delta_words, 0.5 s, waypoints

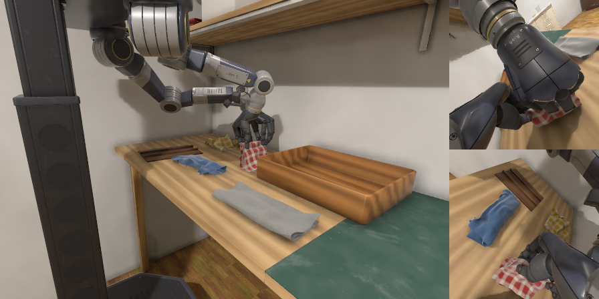R 74 224 871, 13 98 -17, -61 22 76, 1, tips 15 34 125, 21 50 125, 4 50 125, -13 47 122, -27 49 109. L 153 223 924, 14 97 -17, -61 22 76, 0, tips 15 -36 126, 21 -51 126, 3 -50 127, -13 -47 122, -28 -49 109. Base. Camera 1070, 0 27 96, 100 -1 0

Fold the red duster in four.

R left 19 down 33 away 27 tipnear 1 tipright 1 close 1t502515495i499491496m500495498r500500500l500500500 L left 19 down 33 away 28 tipnear 1 tipright 1t501480493i499508497m501507497r500500500l500499500 B500500500
